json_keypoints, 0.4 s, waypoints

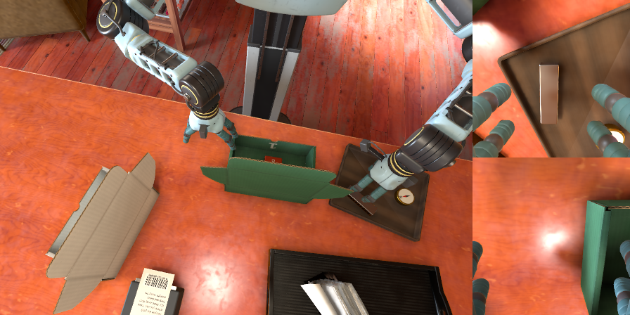R 435 -149 124, 1 0 -100, 0 100 0, 112, tips 19 -66 131, 19 66 131, -19 66 131, -19 -66 131. L 496 290 113, 0 0 -100, -79 61 0, 67, tips 19 42 131, 19 -41 131, -19 -42 131, -19 41 131. Base. Camera 743 -41 744, -39 -4 -92, -15 99 2
{"right": {"points": [434.6, -149.1, 244.4, 435.1, -214.5, 124.2, 435.4, -82.8, 124.7], "thumb": [18.6, -65.7, 131.4], "index": [18.6, 66.0, 131.1], "middle": [-18.6, 66.1, 131.2], "ring": [-18.6, -66.0, 131.1]}, "left": {"points": [495.6, 289.2, 232.9, 461.5, 316.1, 113.0, 530.1, 263.0, 112.9], "thumb": [18.6, 41.6, 130.9], "index": [18.6, -41.4, 131.2], "middle": [-18.6, -41.6, 131.2], "ring": [-18.6, 41.2, 131.1]}, "base": [0.0, 0.0, 0.000]}

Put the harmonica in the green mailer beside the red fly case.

{"right": {"points": [434.8, -149.2, 244.3, 435.3, -214.6, 124.0, 435.6, -82.9, 124.6], "thumb": [18.6, -66.0, 131.4], "index": [18.6, 66.2, 131.2], "middle": [-18.6, 66.3, 131.3], "ring": [-18.6, -66.2, 131.2]}, "left": {"points": [504.9, 302.1, 208.1, 479.4, 322.3, 88.1, 530.6, 282.6, 88.0], "thumb": [18.6, 29.6, 130.9], "index": [18.6, -29.4, 131.2], "middle": [-18.6, -29.6, 131.2], "ring": [-18.6, 29.2, 131.1]}, "base": [-0.4, -0.3, 0.000]}
